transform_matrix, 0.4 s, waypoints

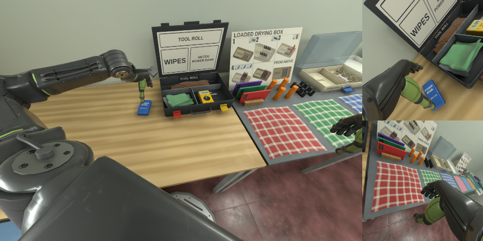R 484 -301 162, 3 0 -100, 100 -1 3, 60, tips 15 9 124, 21 85 125, 4 84 125, -13 85 122, -28 86 109. L 433 405 110, 1 2 -100, -95 -32 -1, 96, tips 15 12 123, 21 -103 125, 4 -106 125, -13 -106 122, -27 -102 103. Base. Head 28 52. Camera 87 36 506, 54 29 -79, 47 -88 0
right matrix: 0.010 0.999 0.030 0.484 1.000 -0.010 -0.001 -0.301 -0.001 0.030 -1.000 0.162; gripper: 0.060; thumb: 0.015 0.009 0.124; index: 0.021 0.085 0.125; middle: 0.004 0.084 0.125; ring: -0.013 0.085 0.122; little: -0.028 0.086 0.109
left matrix: 0.324 -0.946 0.010 0.433 -0.946 -0.324 0.015 0.405 -0.011 -0.015 -1.000 0.110; gripper: 0.096; thumb: 0.015 0.012 0.123; index: 0.021 -0.103 0.125; middle: 0.004 -0.106 0.125; ring: -0.013 -0.106 0.122; little: -0.027 -0.102 0.103
base: 0.000 0.000 0.000
head: 0.487 0.909

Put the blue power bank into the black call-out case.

right matrix: 0.003 0.999 0.043 0.484 1.000 -0.003 -0.003 -0.302 -0.003 0.043 -0.999 0.161; gripper: 0.061
left matrix: 0.434 -0.901 0.011 0.416 -0.901 -0.434 -0.003 0.429 0.007 -0.009 -1.000 0.071; index: 0.021 -0.106 0.124; ring: -0.013 -0.107 0.122; little: -0.028 -0.105 0.102
